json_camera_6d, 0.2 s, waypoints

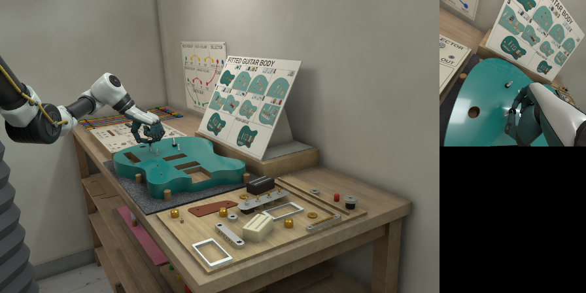R -224 -7 1275, 7 95 30, 99 -10 11, 4, tips 18 33 106, 18 59 108, 7 45 65, -10 43 57, -22 42 52. Base. Camera 1272, -7 -95 -30
{"arm": {"position": [-0.224, -0.007, 1.275], "rotation": [-0.133, -0.290, 0.948, 0.989, -0.105, 0.107], "gripper": 0.004, "thumb": [0.018, 0.033, 0.106], "index": [0.018, 0.059, 0.108], "middle": [0.007, 0.045, 0.065], "ring": [-0.010, 0.043, 0.057], "little": [-0.022, 0.042, 0.052]}, "base": [0.000, 0.000, 0.000]}

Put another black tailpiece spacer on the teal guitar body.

{"arm": {"position": [-0.223, -0.001, 1.277], "rotation": [-0.133, -0.290, 0.948, 0.989, -0.105, 0.107], "gripper": 0.000, "thumb": [0.018, 0.037, 0.104], "index": [0.019, 0.055, 0.106], "middle": [0.007, 0.044, 0.065], "ring": [-0.010, 0.043, 0.057], "little": [-0.021, 0.041, 0.053]}, "base": [0.000, 0.000, 0.000]}
